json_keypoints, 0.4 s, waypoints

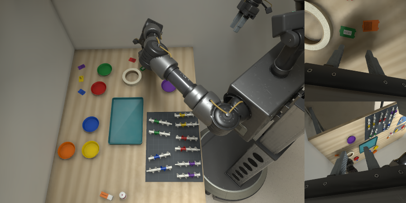R 353 -146 347, 2 61 -79, -75 53 39, 42. L 646 150 57, 0 0 -100, 2 -100 0, 54. Base. Camera -81 681 1251, 39 -28 -88, -65 -76 -5
{"right": {"points": [350.1, -219.6, 441.9, 376.0, -162.8, 334.9, 329.7, -130.0, 358.9]}, "left": {"points": [646.3, 150.3, 176.7, 647.2, 113.0, 56.8, 645.5, 187.0, 56.6]}, "base": [0.0, 0.0, 0.000]}

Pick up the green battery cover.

{"right": {"points": [350.1, -219.5, 441.7, 375.9, -162.7, 334.7, 329.7, -129.9, 358.6]}, "left": {"points": [668.7, 172.4, 164.5, 669.8, 136.6, 44.6, 667.6, 207.7, 44.4]}}
